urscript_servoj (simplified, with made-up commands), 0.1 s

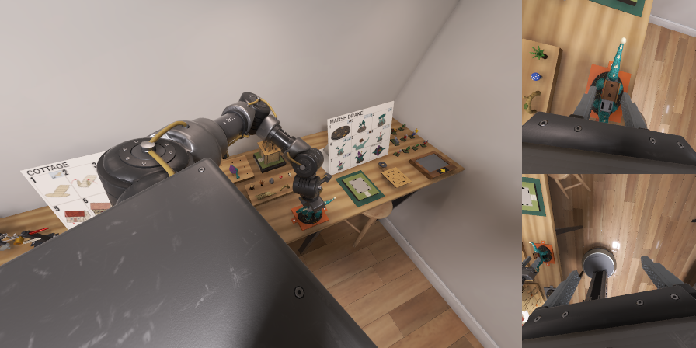R joints 131 33 -122 104 -75 30 156, 513 -280 449, 0 0 -100, 0 -100 0, 110. L joints 71 34 -105 111 -53 -43 -43, 491 177 102, 39 -13 -91, -30 -95 1, 44. Torso joints 923. Base. Head 50 53. Camera 98 57 761, 39 47 -80, 77 -64 0
right: servoj([2.2786, 0.5761, -2.1234, 1.8172, -1.3045, 0.5298, 2.7184])
right: rq_move(0)
left: servoj([1.2315, 0.5985, -1.8290, 1.9398, -0.9264, -0.7509, -0.7489])
left: rq_move(152)
set_torso([0.923])
set_base([0.000, 0.000, 0.0000])
set_head([0.8803, 0.9195])

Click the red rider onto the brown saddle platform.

right: servoj([2.2795, 0.5755, -2.1225, 1.8184, -1.3049, 0.5302, 2.7201])
left: servoj([1.2845, 0.6687, -1.8104, 2.0485, -1.0299, -0.7088, -0.5706])
set_base([0.000, 0.000, 0.0003])
